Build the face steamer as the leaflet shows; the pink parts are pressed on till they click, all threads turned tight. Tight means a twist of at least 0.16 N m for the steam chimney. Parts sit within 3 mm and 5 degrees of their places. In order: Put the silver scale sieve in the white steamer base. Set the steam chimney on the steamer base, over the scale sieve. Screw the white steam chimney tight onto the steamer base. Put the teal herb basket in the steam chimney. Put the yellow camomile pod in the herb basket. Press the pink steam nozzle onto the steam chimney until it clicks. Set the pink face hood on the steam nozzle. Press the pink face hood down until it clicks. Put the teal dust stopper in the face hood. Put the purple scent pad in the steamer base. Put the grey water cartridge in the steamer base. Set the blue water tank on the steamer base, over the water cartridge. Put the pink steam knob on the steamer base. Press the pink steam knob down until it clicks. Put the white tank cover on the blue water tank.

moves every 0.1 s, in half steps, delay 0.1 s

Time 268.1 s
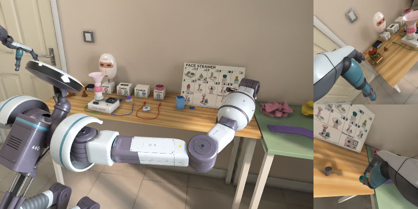C526 R626656533504600504556494583000t521545653i524574654m509554581e547642424 L296612600500600501453501412119t521514652i530370654m506370654e223644534

R394460531499486503500m500501498
R392462532499486503500
R392466532499484503500e498492494
R392468532499484503500e499492498
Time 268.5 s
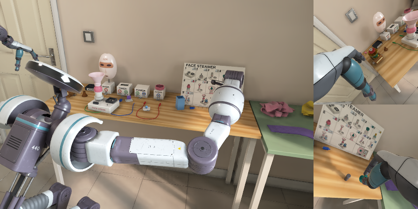C526 R605648539504600504547494588000t521545653i524574654m509555579e547642420 L296612600500600501453501412119t521514652i530370654m506370654e223644534

R390468534499484503500e501492504
R390470534501482502500e501494504
R390472534501482502500
R390470534499482503500
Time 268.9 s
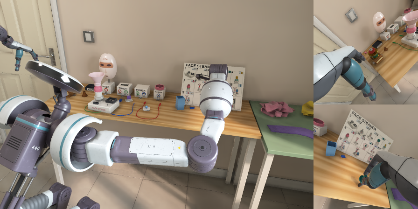C526 R583642546504600505537494593000t521545653i524574654m509555579e547640420 L296613600500600501453501412119t521514652i530370654m506370654e223644534

R390472534499482503500
R390472534499482503500
R390474534499482503500e503486527
R390472534500482500500
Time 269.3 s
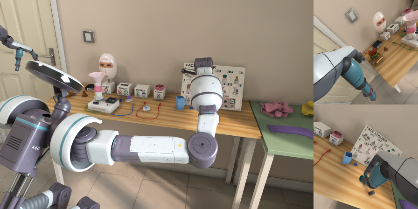C526 R561636553502600505525494597000t521545653i524574654m509555579e547639424 L296612600500600501453501412119t521514652i530370654m506370654e223644534

R391470531500482500500
R389472532499482503500
R392474532499482503500e502482547
R390474534501482502500
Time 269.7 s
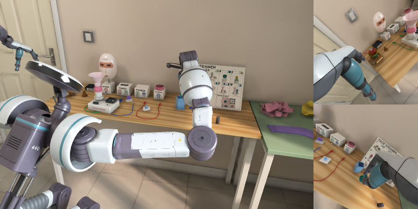C526 R539631559501600505513494599000t521545653i524574654m509555579e548636432 L296612600500600501453501412119t521514652i530370654m506370654e223644534

R392472532500482500500
R392474533500482500500t503511497
R392474532499482503500e496476563
R390474534499482503500e495476561
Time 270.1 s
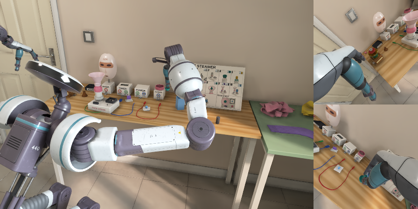C526 R517625566501600506501494600000t522545653i524574654m509555579e548632443 L296612600500600501453501412119t521514652i530370654m506370654e223644534

R392472532501482502500e490474569
R389476532500482500500e488474573
R390476534500482500500e487474571
R390476534501482502500e483474576
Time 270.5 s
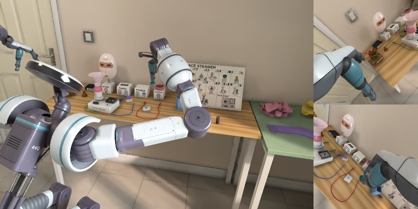C526 R494620572500600505488495599000t522545653i524574654m509555579e546627457 L296612600500600501453501412119t521514652i530370654m506370654e223644534

R392478532501482502500e478476576
R392476532501482502500e474470577
R389478532500484500500
R389478532500484500500
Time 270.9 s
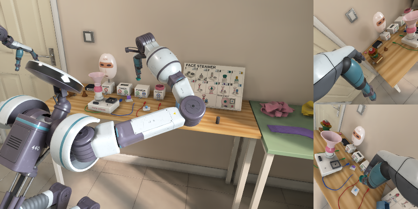C526 R472615579499600506476494597000t522545653i524574654m509555579e542621472 L296612600500600501453501412119t521514652i530370654m506370654e223644534

R390482534500484500500
R390482534501484502500e459470577
R389484532501484502500
R389484532501484502500
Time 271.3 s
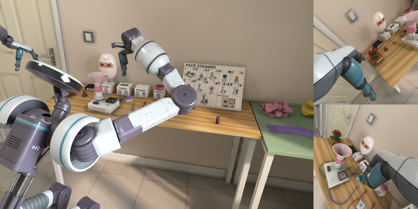C526 R452612585499600505467495594000t522545653i524574654m509555579e534616489 L296612600500600501453501412119t521514652i530370654m506370654e223644534

R390492534501486502500e450480576
R389496535501486502500e446478574
R389500535500486500500e443478571
R393506530500486500500e442484569
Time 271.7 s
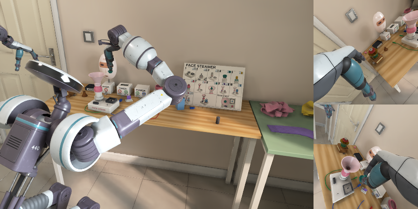C526 R427610593498600505456494590000t522545653i524574654m509555579e524610505 L296612600500600501453501412119t521514652i530370654m506370654e223644534

R402520529501488502500e449494560
R420534524501490502500e462510549
R444544517501492502500e477518534
R466546510
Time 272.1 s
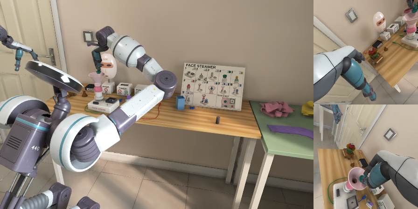C526 R408614598498600505449495586000t522545653i524574654m509555579e513608518 L296613600500600501453501412119t521514652i530370654m506370654e223644534

R486542504501498502500
R496530501
R501516502500498500500
R500504500
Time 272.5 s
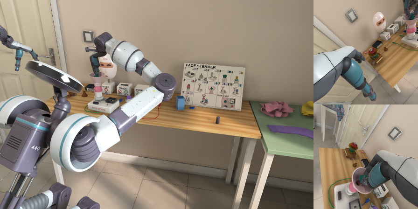C526 R405621599497600505448494585000t522545653i524574654m509555579e512613520 L296612600500600501453501412119t521514652i530370654m506370654e223644534

hold
hold
hold
R502504499
R502506499
